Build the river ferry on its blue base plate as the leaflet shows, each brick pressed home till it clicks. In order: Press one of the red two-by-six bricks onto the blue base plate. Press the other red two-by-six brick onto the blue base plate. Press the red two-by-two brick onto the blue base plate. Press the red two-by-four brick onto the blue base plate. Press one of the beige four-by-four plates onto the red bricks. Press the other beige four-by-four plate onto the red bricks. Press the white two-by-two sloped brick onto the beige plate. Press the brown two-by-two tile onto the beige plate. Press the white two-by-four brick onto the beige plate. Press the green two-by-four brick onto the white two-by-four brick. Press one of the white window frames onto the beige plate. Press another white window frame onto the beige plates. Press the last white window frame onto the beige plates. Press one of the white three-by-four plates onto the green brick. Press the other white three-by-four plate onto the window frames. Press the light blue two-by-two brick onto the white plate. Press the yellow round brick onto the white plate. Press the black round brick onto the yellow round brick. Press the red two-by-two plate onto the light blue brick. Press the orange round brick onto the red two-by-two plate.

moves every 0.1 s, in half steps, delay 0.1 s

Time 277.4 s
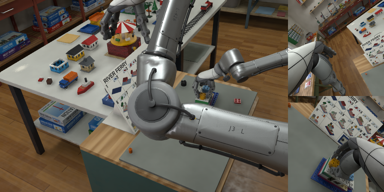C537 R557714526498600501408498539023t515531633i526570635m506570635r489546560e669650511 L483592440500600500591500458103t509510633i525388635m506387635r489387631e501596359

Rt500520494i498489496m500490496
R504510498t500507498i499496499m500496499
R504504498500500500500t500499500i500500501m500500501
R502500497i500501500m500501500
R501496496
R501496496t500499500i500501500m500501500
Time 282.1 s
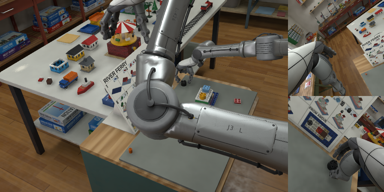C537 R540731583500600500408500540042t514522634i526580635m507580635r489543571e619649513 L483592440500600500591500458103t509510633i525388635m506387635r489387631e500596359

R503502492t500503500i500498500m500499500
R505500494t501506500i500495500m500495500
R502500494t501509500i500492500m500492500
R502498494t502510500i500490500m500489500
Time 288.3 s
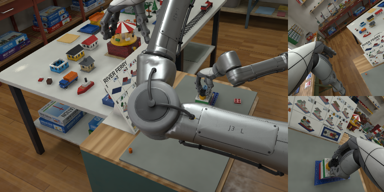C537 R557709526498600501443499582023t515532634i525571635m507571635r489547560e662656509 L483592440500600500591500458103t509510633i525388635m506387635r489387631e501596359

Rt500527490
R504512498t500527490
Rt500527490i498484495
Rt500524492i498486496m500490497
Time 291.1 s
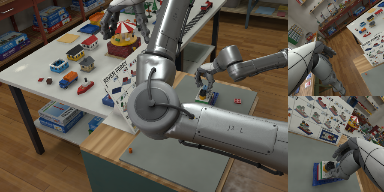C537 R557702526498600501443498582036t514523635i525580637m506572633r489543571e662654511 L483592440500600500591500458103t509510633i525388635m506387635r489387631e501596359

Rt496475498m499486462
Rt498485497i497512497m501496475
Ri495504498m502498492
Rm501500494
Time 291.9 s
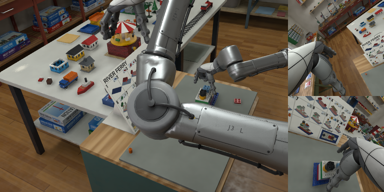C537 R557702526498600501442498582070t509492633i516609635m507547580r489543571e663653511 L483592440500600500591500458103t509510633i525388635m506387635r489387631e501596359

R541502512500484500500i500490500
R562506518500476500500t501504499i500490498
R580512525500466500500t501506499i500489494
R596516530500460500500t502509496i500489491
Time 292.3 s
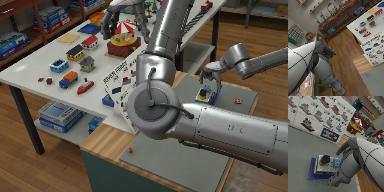C537 R566704529498600501433498574053t511502634i516596635m507547580r489543571e673645512 L483592440500600500591500458103t509510633i525388635m506387635r489387631e500596359

R604522533498458499500t502510493i500490490
R606530533498456499500t502510490i500491494
R605538534500456500500t503510492i501491497
R595546531500460500500t502510495i501490499
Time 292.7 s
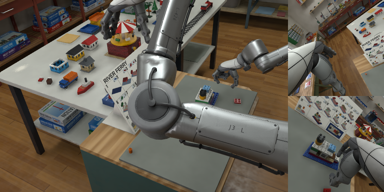C537 R586709536499600500414499550034t513515627i517582624m507547580r489543571e690625511 L483592440500600500591500458103t509510633i525388635m506387635r489387631e500596359

R581554526500466500500t502508498i501495500
R558552517498476499500t501506499i500496500
R535546510500488497500t501504500
R516532502501494498500t501505500i500498500
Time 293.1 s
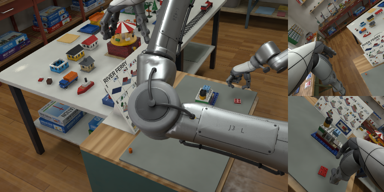C537 R603719542499600500404499528019t515525622i518574624m507547580r489543571e693616512 L483592440500600500591500458103t509510633i525388635m506387635r489387631e500596359

R508522496t500499500i501495499r500500499
R502510497t500499500i500499500r501500500
Rt500502500r501500500
Rt500506499i500497499m500500499r500500499
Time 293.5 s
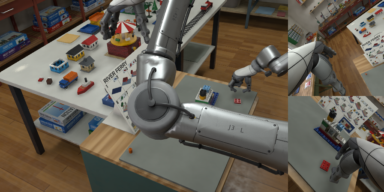C537 R605725542500600500403500525016t516527622i518570623m507547580r489543571e692619512 L483592440500600500591500458103t509510633i525388635m506387635r489387631e500596359

Rt500500501i500501500r499500500
Rt500501500m500500501
R501504493m500500501r500500501
R500512487t500501500
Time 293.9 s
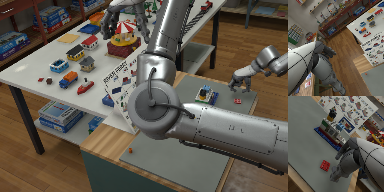C537 R605725543500600500403500525014t516529622i518571623m507547579r489543571e692619512 L483592440500600500591500458103t509510633i525388635m506387635r489387631e500596359

R500522484
R500528484
R500530487
R500526490
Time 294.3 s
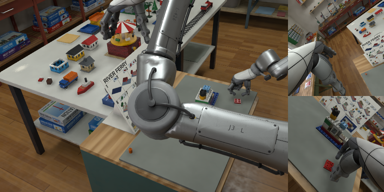C537 R604730540500600500403500525013t516530622i518572623m507547580r489543572e693624510 L483592440500600500591500458103t509510633i525388635m506387635r489387631e500596359

R501518493
R501512496
R501508498
R501506498
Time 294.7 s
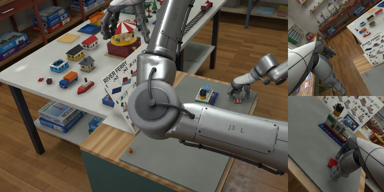C537 R604735539500600500403500525013t516530622i518572623m507547580r489543572e693629509 L483592440500600500591500458103t509510633i525388635m506387635r489387631e500596359

hold
hold
R502498497t500501500
Rt501504500i500496500
Rt501505500
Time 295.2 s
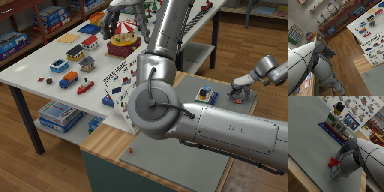C537 R604736539500600500403500525013t516530622i518572623m507547580r489543572e692630509 L483592440500600500591500458103t509510633i525388635m506387635r489387631e500596359

Rt501505500i500495500
Rt501505500i501495500
Rt501505500i501495500
Rt500502500i500495500
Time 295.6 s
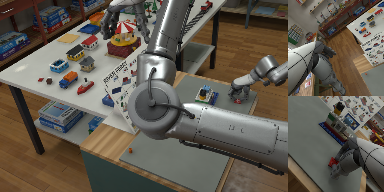C537 R604736539500600500403500525005t517536622i518567624m507547580r489543572e692630509 L483592440500600500591500458103t509510633i525388635m506387635r489387631e500596359

R501500496t500503499i500497499r500500499
Rt501506498i501494497m500500497r500500497
Rt501510496i502492495
Rt501510497m500500496r500500497
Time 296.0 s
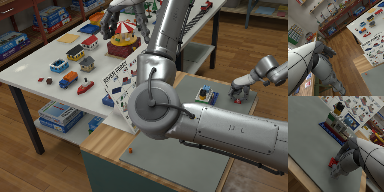C537 R604736539500600500403500525005t517536623i518566624m507547578r489543570e692630509 L483592440500600500591500458103t509510633i525388635m506387635r489387631e500596359

Rt501510497i502490496m500500497r500500497
Rt501510497m500500497r500500497
Rt501510497m500500497r500500497
hold
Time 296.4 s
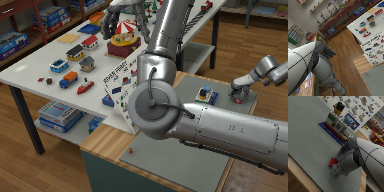C537 R604736539500600500403500525004t517536623i519567624m507547574r489543566e692630509 L483592440500600500591500458103t509510633i525388635m506387635r489387631e500596359

Rt501510497m500500497r500501497
R501492496
R500482497t501510497m500500497r500501497
R497468498
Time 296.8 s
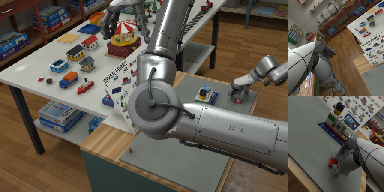C537 R604735539500600500403500525004t517536623i519566624m507547571r489544563e693630509 L483592440500600500591500458103t509510633i525388635m506387635r489387631e500596359

R491456498t501510496m500501498r500501498
R477444497501504498500
R458434498502508497500
R434430496502510497500t501510496m500501499r500501499
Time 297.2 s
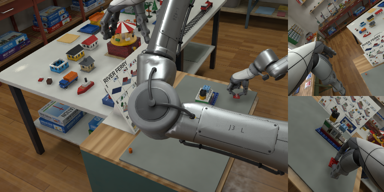C537 R601726539501600501404500527005t517536623i519567624m507548569r489545561e693624510 L483592440500600500591500458103t509510633i525388635m506387635r489387631e500596359

R414428499504512495500
R402434499505514494500
R394440498505514494500
R400454498505514494500e425530525
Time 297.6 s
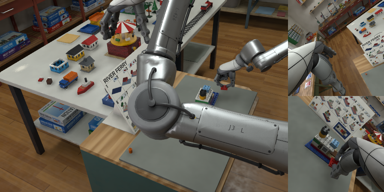C537 R583712540505600503407503536005t517536622i519567624m507549568r489546560e685622515 L483592440500600500591500458103t509510633i525388635m506387635r489387631e500596359

R413466498504512495500
R433480498502510497500
R451492497502506497500
R471502498501504498500
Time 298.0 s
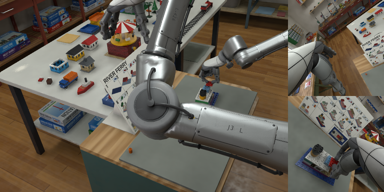C537 R566707540508600504410506544005t517536622i519567625m507549568r489546560e671628519 L483592440500600500591500458103t509510633i525388635m506387635r489387631e500596359

R487508497
R498508496
hold
R502498497502500501500
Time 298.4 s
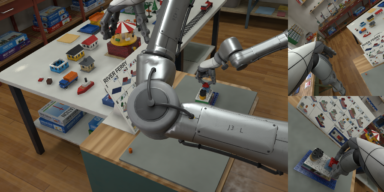C537 R563709540509599504411506545005t517536622i519567625m507549568r489546560e667632519 L483592440500600500591500458103t509510633i525388635m506387635r489387631e500596359

hold
R500498497
hold
R502502497
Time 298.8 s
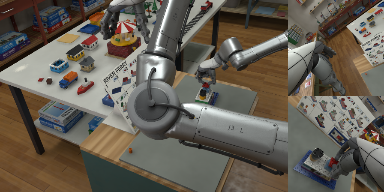C537 R563709540509600505411506545005t517536622i519567625m507549568r489546560e667632519 L483592440500600500591500458103t509510633i525388635m506387635r489387631e500596359

R502510497502504501500
R502512497
R502508497
R506502499500500503500
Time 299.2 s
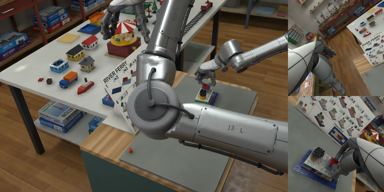C537 R563711540508600505411505546005t517536622i519567624m507549568r489546560e667634518 L483592440500600500591500458103t509510633i525388635m506387635r489387631e500596359

R510502500499500504500
R512504501497500508500
R507504501494500513500
R506510499494500513500
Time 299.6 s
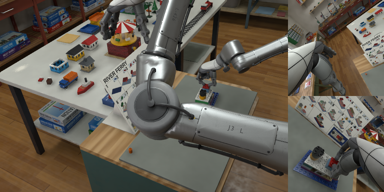C537 R564711541504600503411502546005t517536622i519567624m507549568r489546560e669635518 L483592440500600500591500458103t509510633i525388635m506387635r489387631e500596359

R507516498498500509500
R507522498
R508528499
R508528499498500499500
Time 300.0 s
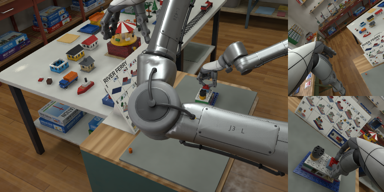C537 R564712541497600502411496546006t517536622i519567623m507549568r489546560e672637516 L483592440500600500591500458103t509510633i525388635m506387635r489387631e501596359

hold
hold
R507516498t501509498i501491497
R504506498t500504499i500496499
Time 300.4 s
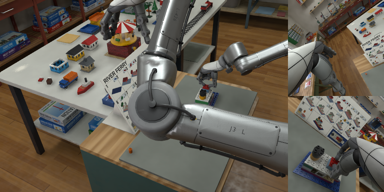C537 R564712541497600502411496546006t517536621i519567623m507549568r489546560e672637516 L483592439500600500591500458103t509510633i525388635m506387635r489387631e501596359

R502498497t500499500i500499500
R502494497i500501500
R502492497t500499500i500502500
Rt500499500
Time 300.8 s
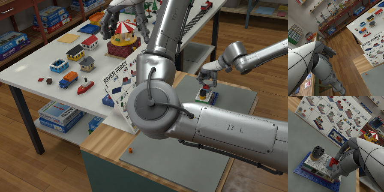C537 R564712541498600501411498546007t517535621i519567623m507549568r489546560e672636516 L483592440500600500591500458103t509510633i525388635m506387635r489387631e501596359

hold
Rt500498500m500499503r500499503
Ri500501501m500499506r500499506
Ri499501501m500500506r500499506
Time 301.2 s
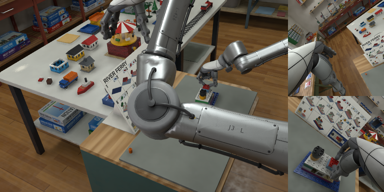C537 R564712541498600501411498546009t517533621i519568623m507548570r489546561e672636516 L483592440500600500591500458103t509510633i525388635m506387635r489387631e500596359

R500492497t500499501i499501501m500500507r500499506
R500482497t500499501m500500506r500499505
R493472489t500497501i500502500m500499504r500499505
R480470480m500500502r500499503
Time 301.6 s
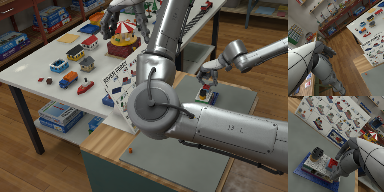C537 R563710541498600501411498546010t517532622i518570624m507547578r489544569e672635517 L483592440500600500591500458103t509510633i525388635m506387635r489387631e500596359

R460476463m500500502
R438482446500498500500
R421488433
R410494424500498500500
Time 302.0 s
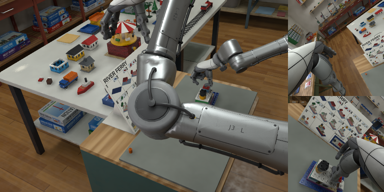C537 R554706532498600501411498545013t516530623i518571624m507547580r489543571e667637517 L483592440500600500591500458103t509510633i525388635m506387635r489387631e500596359

R405498417
R403502416500498500500e399554486
R403504416500498500500
R405508417500496500500
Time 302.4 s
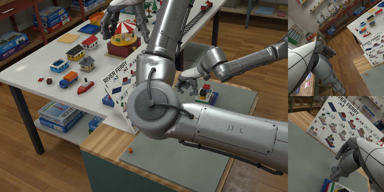C537 R533706516498600501410498544013t516530623i518571624m507547580r489543571e649649515 L483592440500600500591500458103t509510633i525388635m506387635r489387631e500596359

R406510419
R406512419500498500500
R405514417500498500500
R405514417
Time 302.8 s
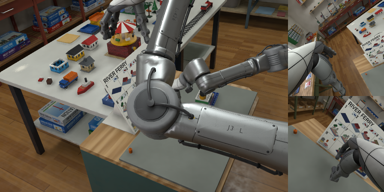C537 R513709500499600500410499543013t516530623i518571624m507547580r489543571e627659508 L483592440500600500591500458103t509510633i525388635m506387635r489387631e501596359

R406518419500498500500e394520444
R406520419e396512441
R408524420502498501500
R408528420502498501500
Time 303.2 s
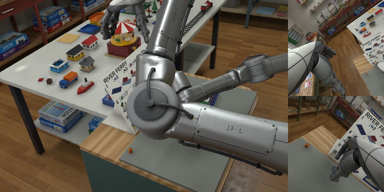C537 R493713483500600500409500542013t516530623i518571624m507547580r489543571e606664497 L483592440500600500591500458103t509510633i525388635m506387635r489387631e501596359

R414530425500498500500
R425532433499498502500
R443532450
R462528468
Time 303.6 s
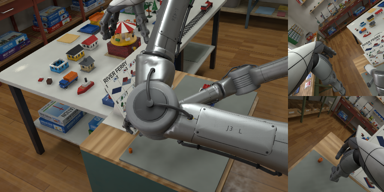C537 R476720468501600500408501540013t516530623i518572624m507547580r489543571e587665482 L483592440500600500591500458103t509510633i525388635m506387635r489387631e501596359

R481522482
R492518491
R498514496
hold
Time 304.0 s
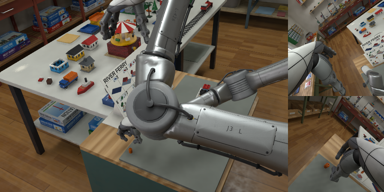C537 R471725464500600500408500540013t516530623i518572624m507547580r489543571e582666474 L483592440500600500591500458103t509510633i525388635m506387635r489387631e501596359

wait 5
R503498500
hold
hold
hold
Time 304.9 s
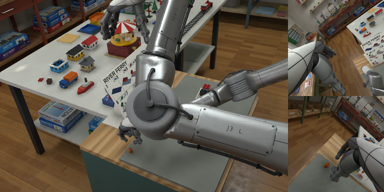C537 R471726465500600500408500540013t516530623i518572624m507547580r489543571e582666474 L483592440500600500591500458103t509510633i525388635m506387635r489387631e501596359

R501504493500496500500
R497514488500494500500
R496524486500494500500
R497528488500496500500e486498482
R501528493
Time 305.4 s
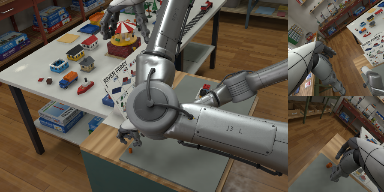C537 R470729463500600500407500537013t516530623i518572624m507547580r489543571e581667472 L483592440500600500591500458103t509510633i525388635m506387635r489387631e501596359

R502522497502498501500
R504518498
R503512500
R503508500
